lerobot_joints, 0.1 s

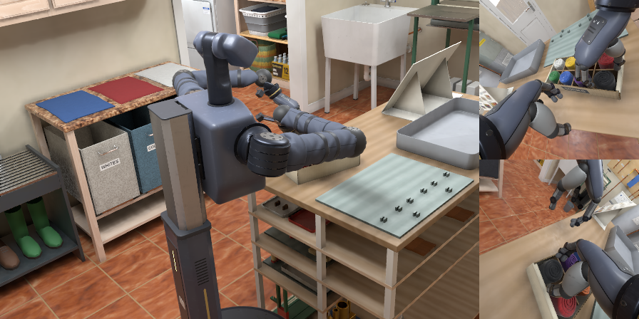R joints 76 -5 -91 97 42 -78 71, 419 202 85, -1 0 -100, 83 56 -1, 60, tips 14 8 124, 24 83 126, 6 83 126, -10 43 56, -22 42 51. L joints 83 79 -87 110 101 -52 -24, 486 318 133, 0 0 -100, -66 75 0, 56, tips 15 -11 125, 24 -82 125, 6 -82 125, -10 -40 66, -21 -39 60. Torso joints 673. Base. Camera -542 -1297 973, 39 80 -45, 87 -48 -9
{"right_j1.pos": 76.4, "right_j2.pos": -4.9, "right_j3.pos": -91.2, "right_j4.pos": 97.3, "right_j5.pos": 42.2, "right_j6.pos": -78.1, "right_j7.pos": 71.2, "right_grip.pos": 62, "right_thumb_x.pos": 14.2, "right_thumb_y.pos": 8.2, "right_thumb_z.pos": 124.3, "right_index_x.pos": 23.8, "right_index_y.pos": 83.0, "right_index_z.pos": 125.5, "right_middle_x.pos": 6.4, "right_middle_y.pos": 82.6, "right_middle_z.pos": 125.7, "right_ring_x.pos": -10.2, "right_ring_y.pos": 42.8, "right_ring_z.pos": 56.0, "right_little_x.pos": -22.0, "right_little_y.pos": 41.8, "right_little_z.pos": 50.7, "left_j1.pos": 83.1, "left_j2.pos": 79.3, "left_j3.pos": -86.8, "left_j4.pos": 109.6, "left_j5.pos": 101.5, "left_j6.pos": -52.4, "left_j7.pos": -23.6, "left_grip.pos": 58, "left_thumb_x.pos": 14.6, "left_thumb_y.pos": -11.3, "left_thumb_z.pos": 124.6, "left_index_x.pos": 24.1, "left_index_y.pos": -82.0, "left_index_z.pos": 125.5, "left_middle_x.pos": 6.4, "left_middle_y.pos": -82.1, "left_middle_z.pos": 125.3, "left_ring_x.pos": -9.6, "left_ring_y.pos": -39.9, "left_ring_z.pos": 66.2, "left_little_x.pos": -21.3, "left_little_y.pos": -38.7, "left_little_z.pos": 59.8, "t1.pos": 673.2, "forward.pos": 0.0, "left.pos": 0.0, "turn_left.pos": 0.0}

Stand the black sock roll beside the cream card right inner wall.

{"right_j1.pos": 78.8, "right_j2.pos": -2.2, "right_j3.pos": -87.9, "right_j4.pos": 101.2, "right_j5.pos": 45.3, "right_j6.pos": -80.9, "right_j7.pos": 70.0, "right_grip.pos": 64, "right_thumb_x.pos": 14.6, "right_thumb_y.pos": 8.1, "right_thumb_z.pos": 124.3, "right_index_x.pos": 23.8, "right_index_y.pos": 83.4, "right_index_z.pos": 125.5, "right_middle_x.pos": 6.3, "right_middle_y.pos": 82.2, "right_middle_z.pos": 125.7, "right_ring_x.pos": -10.2, "right_ring_y.pos": 42.8, "right_ring_z.pos": 58.0, "right_little_x.pos": -22.0, "right_little_y.pos": 40.8, "right_little_z.pos": 53.2, "left_j1.pos": 83.1, "left_j2.pos": 79.1, "left_j3.pos": -86.7, "left_j4.pos": 109.6, "left_j5.pos": 101.3, "left_j6.pos": -52.5, "left_j7.pos": -23.4, "left_grip.pos": 58, "left_thumb_x.pos": 14.6, "left_thumb_y.pos": -10.8, "left_thumb_z.pos": 124.6, "left_index_x.pos": 24.1, "left_index_y.pos": -81.3, "left_index_z.pos": 125.5, "left_middle_x.pos": 6.3, "left_middle_y.pos": -81.5, "left_middle_z.pos": 125.3, "left_ring_x.pos": -9.7, "left_ring_y.pos": -39.9, "left_ring_z.pos": 66.0, "left_little_x.pos": -21.0, "left_little_y.pos": -38.8, "left_little_z.pos": 59.2, "t1.pos": 673.2, "forward.pos": 0.0, "left.pos": 0.0, "turn_left.pos": 0.0}
